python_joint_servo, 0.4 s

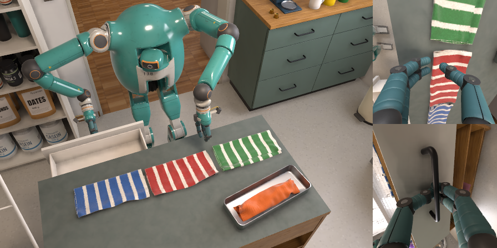R joints 33 86 -110 129 -58 -71 -44, 256 -383 768, 84 0 -54, -54 0 -84, 0, tips 0 -3 142, 12 0 144, -12 0 144. L joints 113 37 -108 73 -70 63 55, 583 84 965, 17 1 -99, 98 4 17, 17, tips 0 18 145, 12 -16 147, -12 -16 147. Torso joints 482. Base. Camera 1418 -294 2101, -62 22 -76, 34 94 -1
right.servo_j([0.571, 1.508, -1.923, 2.257, -1.016, -1.235, -0.769])
right.gripper.move(0.000)
right.move_thumb(0.000, -0.003, 0.142)
right.move_index(0.012, 0.000, 0.144)
right.move_middle(-0.012, 0.000, 0.144)
left.servo_j([1.969, 0.645, -1.886, 1.266, -1.226, 1.102, 0.958])
left.gripper.move(0.017)
left.move_thumb(0.000, 0.018, 0.145)
left.move_index(0.012, -0.016, 0.147)
left.move_middle(-0.012, -0.016, 0.147)
torso.move(0.482)
base.move(0.000, 0.000, 0.000)

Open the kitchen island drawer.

right.servo_j([0.560, 1.575, -1.922, 2.207, -1.076, -1.171, -0.671])
right.move_thumb(0.000, 0.014, 0.131)
right.move_index(0.012, -0.013, 0.137)
right.move_middle(-0.012, -0.015, 0.136)
left.servo_j([1.969, 0.646, -1.886, 1.269, -1.227, 1.102, 0.959])
left.gripper.move(0.016)
left.move_thumb(0.000, 0.017, 0.145)
left.move_index(0.012, -0.017, 0.147)
left.move_middle(-0.012, -0.017, 0.146)
base.move(0.000, 0.030, -0.002)
